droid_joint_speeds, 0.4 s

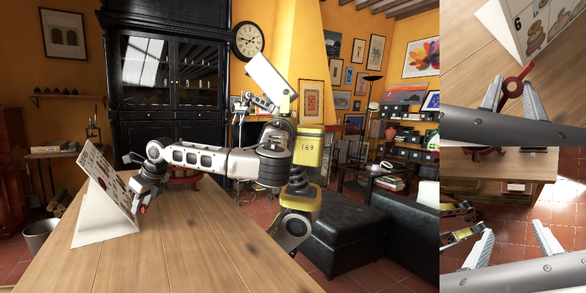R joints 126 78 -98 100 -59 93 -36, 404 -332 306, 20 43 -88, 91 -42 0, 62. L joints 109 106 -105 100 -92 68 -7, 364 564 118, 43 0 -90, -1 -100 -1, 31. Torso joints 413. Base. Camera -98 976 425, 43 -88 -20, -90 -44 2

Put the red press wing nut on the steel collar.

[-0.01, 0.01, 0.00, 0.01, 0.00, -0.01, 0.00, 0.44, 0.15, 0.14, 0.18, 0.81, 0.08, 0.36, 0.19, 1.00, 0.005, 0.000, 0.000, 0.000]
